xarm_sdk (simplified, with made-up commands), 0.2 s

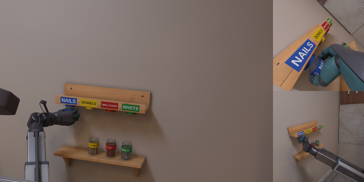R 745 188 1131, 99 10 1, 10 -99 0, 50, tips 15 11 123, 21 76 123, 4 76 123, -12 77 119, -28 74 107. Base. Camera -980 -524 1588, 96 20 -17, 22 -97 7
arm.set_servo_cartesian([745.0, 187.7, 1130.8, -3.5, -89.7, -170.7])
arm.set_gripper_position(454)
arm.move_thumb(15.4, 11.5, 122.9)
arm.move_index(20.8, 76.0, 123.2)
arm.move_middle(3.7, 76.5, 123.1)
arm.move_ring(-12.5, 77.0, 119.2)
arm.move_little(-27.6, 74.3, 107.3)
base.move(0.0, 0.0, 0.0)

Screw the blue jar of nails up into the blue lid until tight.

arm.set_servo_cartesian([747.3, 186.2, 1131.2, 13.7, -89.7, -171.6])
arm.set_gripper_position(319)
arm.move_thumb(16.6, 33.1, 118.5)
arm.move_index(20.8, 66.4, 122.2)
arm.move_middle(4.7, 70.9, 122.1)
arm.move_ring(-12.0, 75.1, 119.6)
arm.move_little(-27.6, 73.1, 107.3)
base.move(0.2, -0.1, 0.0)
